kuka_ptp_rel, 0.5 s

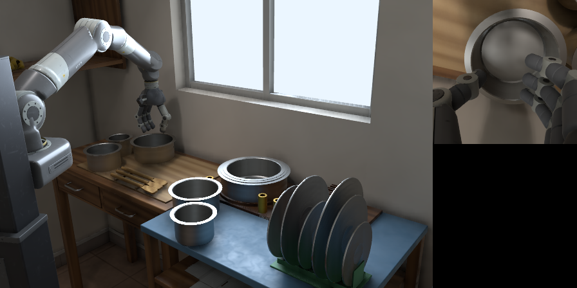R joints 13 58 7 60 -27 72 -100, 764 -116 155, 0 0 -100, 29 96 0, 53, tips 0 -40 176, 30 37 178, 0 37 178, -30 37 178. Torso joints 790. Base. Camera -953 -818 721, 91 23 -34, 23 -97 -4

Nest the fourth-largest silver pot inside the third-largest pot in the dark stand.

PTP_REL {A1 -1.45, A2 2.25, A3 0.04, A4 -2.05, A5 -0.19, A6 -0.34, A7 1.01}
GRIP(53.1)
